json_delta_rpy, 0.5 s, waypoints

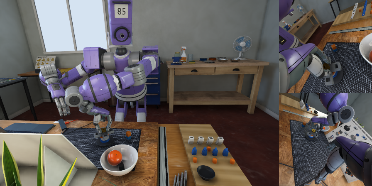R 416 -258 171, 0 -1 -100, 70 71 -1, 96, tips 15 -12 123, 21 106 124, 4 106 125, -13 107 122. L 472 -33 89, 2 1 -100, 75 -66 1, 19, tips 14 -27 124, 24 -59 125, 6 -64 125, -11 -43 56. Base. Camera 1081 223 479, -94 -11 -32, -11 99 -4

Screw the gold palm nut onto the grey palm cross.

{"right": {"position": {"x": 0.0, "y": -0.3, "z": 0.2}, "thumb": {"thumb_x": -0.1, "thumb_y": 0.1, "thumb_z": 0.0}, "index": {"index_x": 0.1, "index_y": -0.1, "index_z": 0.0}, "middle": {"middle_x": -0.1, "middle_y": -0.1, "middle_z": 0.0}, "ring": {"ring_x": 0.0, "ring_y": -0.1, "ring_z": 0.0}}, "left": {"position": {"x": -1.3, "y": -1.6, "z": 0.1}, "rotation": {"roll": 0.0, "pitch": 0.1, "yaw": 0.1}, "grip": 0.32, "thumb": {"thumb_x": 0.8, "thumb_y": 6.7, "thumb_z": 0.1}, "index": {"index_x": 0.3, "index_y": -9.9, "index_z": 0.1}, "middle": {"middle_x": 0.0, "middle_y": -6.7, "middle_z": 0.1}, "ring": {"ring_x": 0.0, "ring_y": 1.0, "ring_z": 2.0}}, "base": {"forward": -0.1, "left": 0.0, "turn_left": 0.0}}
